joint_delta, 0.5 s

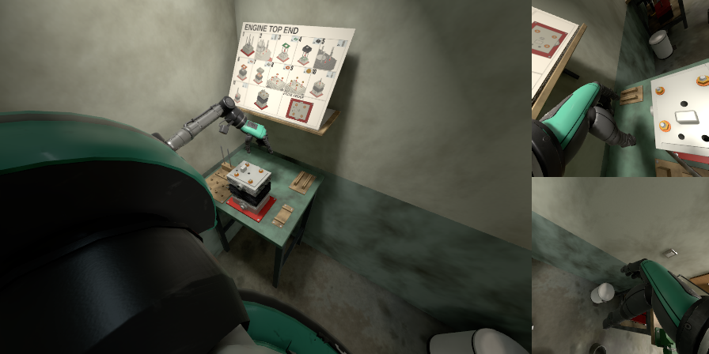R joints 25 69 23 112 74 -107 13, 378 -440 533, 0 0 -100, 100 0 0, 96, tips 15 -12 123, 21 106 124, 4 106 125, -13 107 122, -28 104 102. L joints 31 58 -16 58 98 -76 -81, 493 494 222, 13 -3 -99, -57 81 -10, 57, tips 15 2 124, 15 -96 127, 6 -44 74, -10 -40 66, -21 -39 60. Torso joints 443. Base. Head 43 45. Camera 61 55 679, 52 48 -71, 68 -73 0

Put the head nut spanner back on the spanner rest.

R500500500499500500500500t500500500 L340551592587554623660476t500485500i500519499m500500500r500500499l500500499 B500500500
